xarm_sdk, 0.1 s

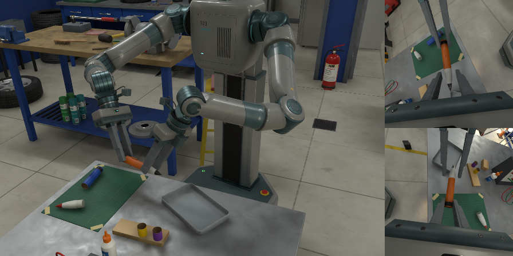R 739 14 93, 25 52 -82, 97 -6 25, 24. L 745 125 92, 25 -43 -87, -95 6 -31, 44. Camera 1409 735 704, -73 -50 -47, -55 83 -2
right.set_servo_cartesian([739.4, 14.5, 92.8, 162.7, -30.9, 95.4])
right.set_gripper_position(162)
left.set_servo_cartesian([744.8, 124.7, 92.5, -160.3, -23.2, -101.7])
left.set_gripper_position(292)

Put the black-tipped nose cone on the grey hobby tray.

right.set_servo_cartesian([739.4, 14.6, 92.9, 162.7, -30.9, 95.4])
right.set_gripper_position(145)
left.set_servo_cartesian([744.8, 125.1, 92.5, -160.4, -23.3, -101.7])
left.set_gripper_position(26)
